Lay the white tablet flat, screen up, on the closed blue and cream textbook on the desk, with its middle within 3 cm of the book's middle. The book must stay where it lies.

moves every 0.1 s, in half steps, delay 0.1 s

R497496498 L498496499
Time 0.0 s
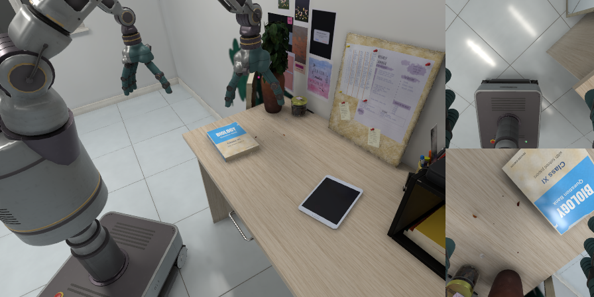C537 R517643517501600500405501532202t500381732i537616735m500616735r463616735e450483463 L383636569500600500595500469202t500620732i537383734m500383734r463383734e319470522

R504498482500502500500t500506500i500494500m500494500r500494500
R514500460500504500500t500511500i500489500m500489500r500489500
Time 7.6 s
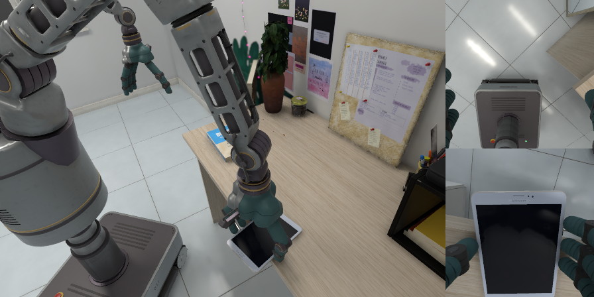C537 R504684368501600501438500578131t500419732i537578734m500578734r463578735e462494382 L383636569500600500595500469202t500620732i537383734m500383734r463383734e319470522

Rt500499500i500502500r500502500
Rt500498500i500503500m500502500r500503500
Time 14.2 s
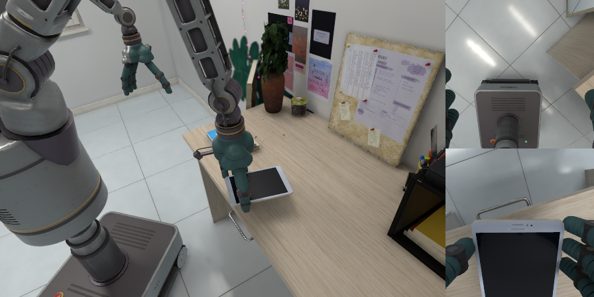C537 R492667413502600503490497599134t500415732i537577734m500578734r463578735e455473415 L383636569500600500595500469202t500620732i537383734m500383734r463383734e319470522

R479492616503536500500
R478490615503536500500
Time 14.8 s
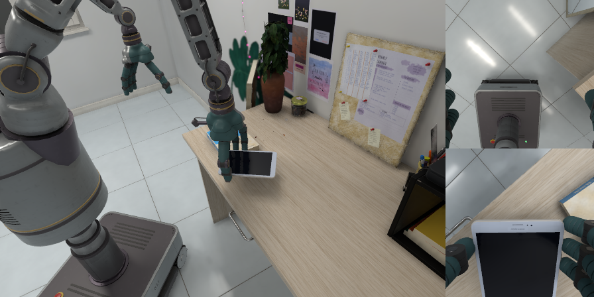C537 R486666449504600504529495596134t500415732i537577734m500578734r463578735e450472442 L383636569500600500595500469202t500620732i537383734m500383734r463383734e319470522

R476494614501534498500
R475494615501534498500e458512614
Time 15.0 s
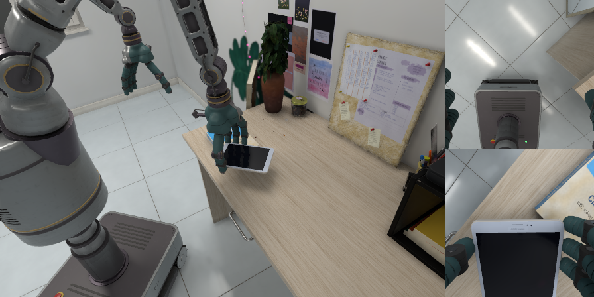C537 R485666457504600504539494592134t500415732i537577734m500578734r463578735e448472447 L383636569500600500595500469202t500620732i537383734m500383734r463383734e319470522

R475496615503536500500e452516618
R476496617504536498500e444518616
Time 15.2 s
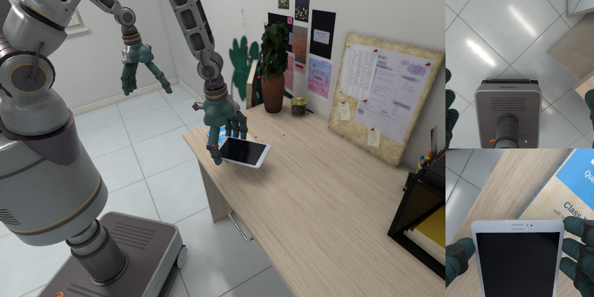C537 R483666469505600504550494586134t500415732i537577734m500578734r463578735e444473458 L383636569500600500595500469202t500620732i537383734m500383734r463383734e319470522

R475498615502536497500e439522612
R476500614502534497500e433528610
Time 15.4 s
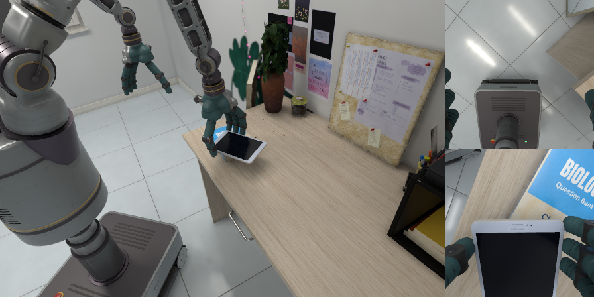C537 R480667484506600505564493576134t500415732i537577734m500578734r463578735e435475475 L383636569500600500595500469202t500620732i537383734m500383734r463383734e319470522

R473504614501532498500e431534609
R478514608500520497500e440542598
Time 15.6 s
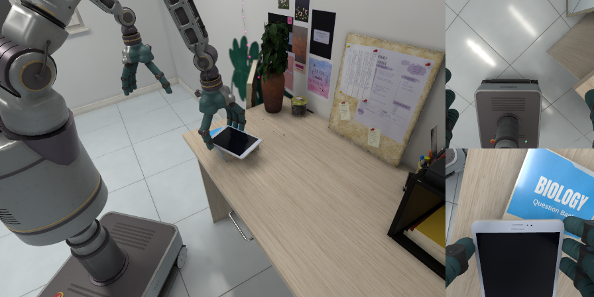C537 R478667492506600504571493570134t500415732i537577734m500578734r463578735e432476481 L383636569500600500595500469202t500620732i537383734m500383734r463383734e319470522

R478522598500506497500
R485534564
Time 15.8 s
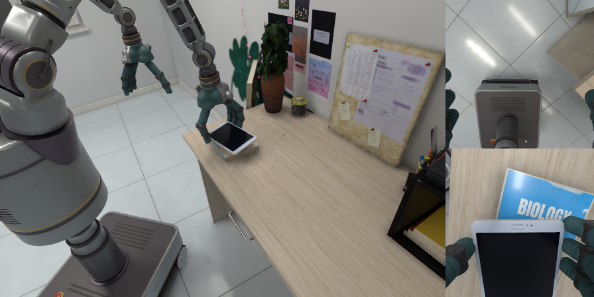C537 R476668504506600504578493563134t500415732i537577734m500578734r463578735e425479491 L383636569500600500595500469202t500620732i537383734m500383734r463383734e319469522

R491540534
R497538508
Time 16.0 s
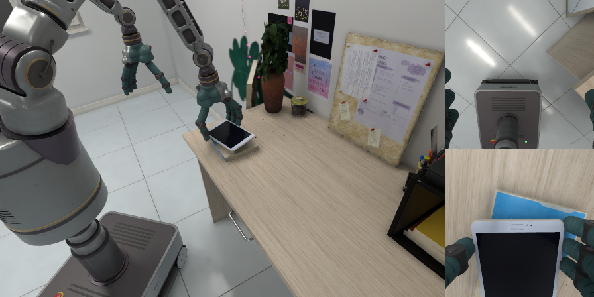C537 R475672512507600503578493563134t500415732i537577734m500578734r463578735e422484497 L383636570500600500595500469202t500620732i537383734m500383734r463383734e319469522

R500524500
R498508496
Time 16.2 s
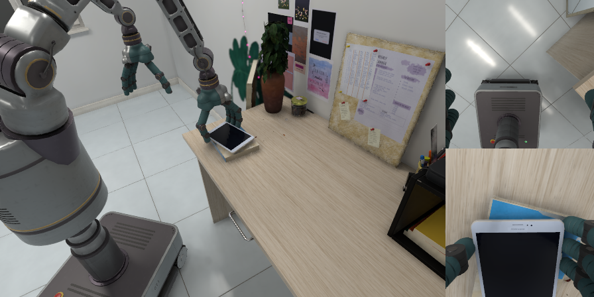C537 R474677514507600503577493563134t500415732i537577734m500578734r463578735e423488499 L383636569500600500595500469202t500620732i537383734m500383734r463383734e319469522

R497502495
Rt500522500i500487500
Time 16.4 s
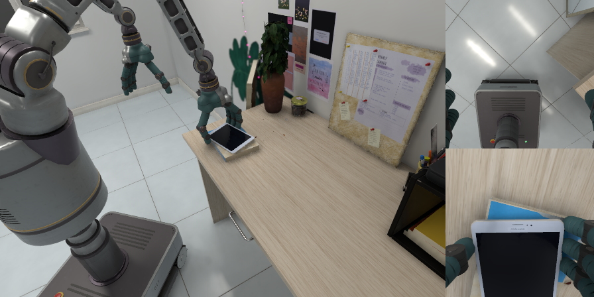C537 R474678514508600504577492563134t500415732i537577734m500578734r463578735e425488498 L383636569500600500595500469202t500620732i537383734m500383734r463383734e319469522

hold
hold
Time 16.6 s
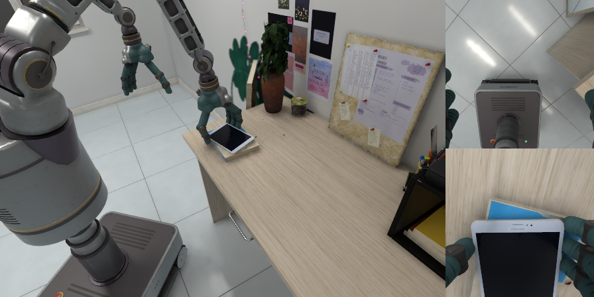C537 R474678514507600504577492563134t500415732i537577734m500578734r463578735e425488497 L383636569500600500595500469202t500620732i537383734m500383734r463383734e319470522

R498502496500502500500t500511500i500494500m500493500r500493500
R498500496t500501500i500500501m500500501r500500501
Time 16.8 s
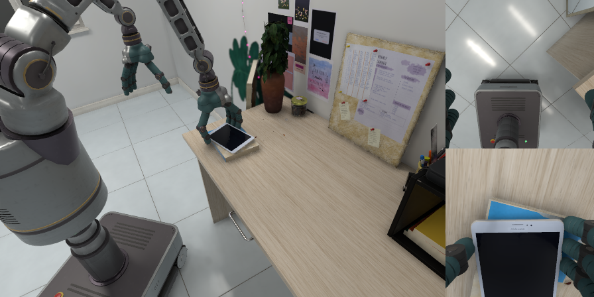C537 R474678514507600504577492563134t500415732i537577734m500577734r463578734e425488497 L383636569500600500595500469202t500620732i537383734m500383734r463383734e319470522

Rt500499500i500501500m500501500r500501500
R498498496
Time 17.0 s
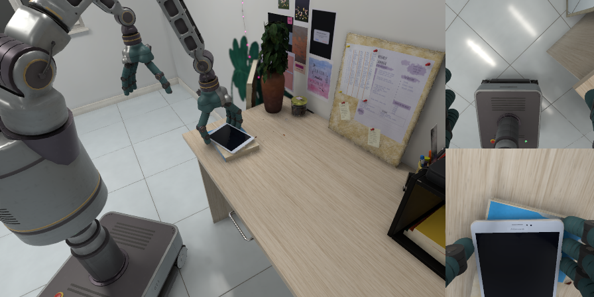C537 R474678514508600504577491563136t500414732i537578734m500579735r463579735e425488497 L383636569500600500595500469202t500620732i537383734m500383734r463383734e320470522

R498486496i500501500m500501500r500501500
R498470496t500499500i500502500m500501500r500501500
